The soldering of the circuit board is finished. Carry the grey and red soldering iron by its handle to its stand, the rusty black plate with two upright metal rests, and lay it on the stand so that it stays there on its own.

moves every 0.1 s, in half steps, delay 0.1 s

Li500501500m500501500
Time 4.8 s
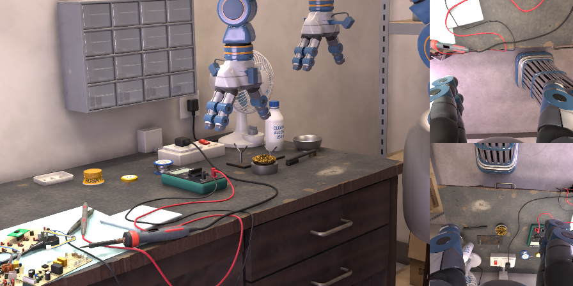C513 R563549685500600500427500432115t500428616i515570617m485570617e635466682 L511568612500600500573500568115t500572616i515429617m485429617e567463598

R512500509500498500500 L493504496500510500500t500495500i500506500m500506500
R529500526500494500500 L478514488500524500500t500488500i500512500m500512500
R545498542500488500500 L466522481500538502500i500512500m500512500
R557498553500484500500 L455528474499550504500t500489499i500511499m500511499
R566500560500484500500 L448532470497554503500t500490499i500511499m500511499
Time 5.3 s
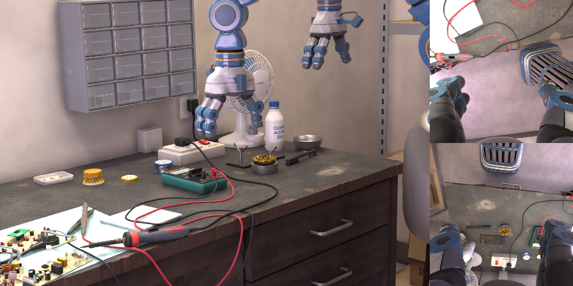C513 R572549694500600500433500426115t500428616i515570617m485570617e643464686 L503573608499600500589501545096t500561616i515442618m485442618e561467597

R567500562500484500500 L446534470498556501500t500489500i500511500m500511500
R565498562500484500500 L447534472500558502500t500488500i500512500m500512500
R565498562500484500500 L450532471499558504500t500499500i500501500m500501500
R568498560500484498500 L450532471499556504500t500494500i500505500m500505500
R568500560500484498500 L450534471499556504500t500498500
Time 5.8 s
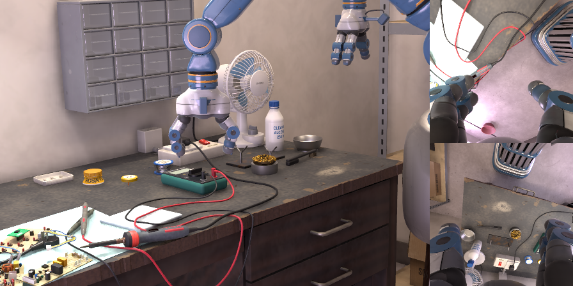C513 R590549711500600500445500416115t500428616i515570617m485570617e657461692 L489583600497600499600503493076t500551616i515452617m485452617e549478594

R565500562500484500500 L449538473499558504500t500495500i500505500m500505500
R565498562500484500500 L451540473500558502500t500495500
R568500560500484498500 L455542474498556501500t500492499i500506499m500506499
R566500560500484500500 L459546475499556504500t500498500i500502500m500502500
R565498562500484500500 L460550478499558504500t500495500i500505500m500505500
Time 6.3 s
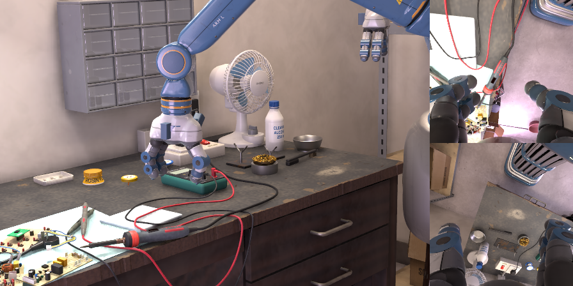C513 R609549728500600500459499409115t500428616i515570617m485570617e670460695 L475594593495600500581505441062t500543616i515458617m485458617e540493588

R567498562500484500500 L462552480499556504500t500501500i500499500m500499500
R560500556502486500500 L469550484499550504500i500499500m500499500
R547500545502488499500 L479542486500542502500
R531498526500492498500 L488526491500526502500
R512500509 L495510497500510502500
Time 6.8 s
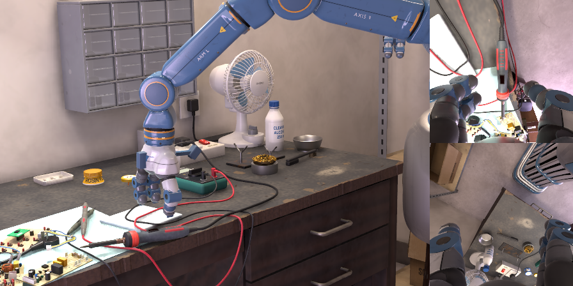C513 R623549741500600500471500404115t500428616i515570617m485570617e676461696 L468606589493600502550505413063t500544616i515458617m485458617e534507583

R503500503
hold
L502500500
L497510497t500495500i500505500m500505500
L489526493500498498500
